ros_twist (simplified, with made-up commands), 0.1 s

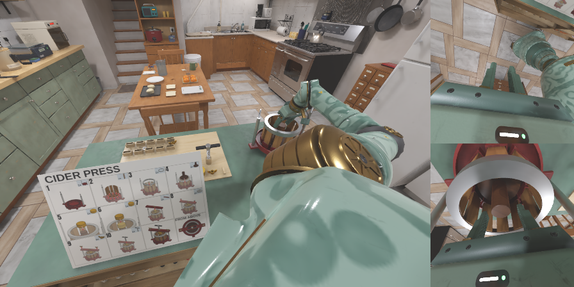R 152 -780 150, 27 -22 -94, 59 81 -2, 62. L 376 263 350, -1 0 -100, -66 -75 0, 26. Base. Head -58 42. Camera 92 -71 589, 40 -63 -67, -84 -54 0

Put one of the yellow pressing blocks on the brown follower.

right_twist: {linear: {x: 0.011, y: 0.037, z: 0.145}, angular: {x: 0.04, y: 0.03, z: 0.05}}
right_gripper: {position: 0.062}
left_twist: {linear: {x: 0.000, y: 0.000, z: 0.000}, angular: {x: 0.00, y: 0.00, z: 0.00}}
left_gripper: {position: 0.026}
cmd_vel: {linear: {x: 0.000, y: 0.000}, angular: {z: 0.00}}
head: {pan: 0.00, tilt: 0.00}
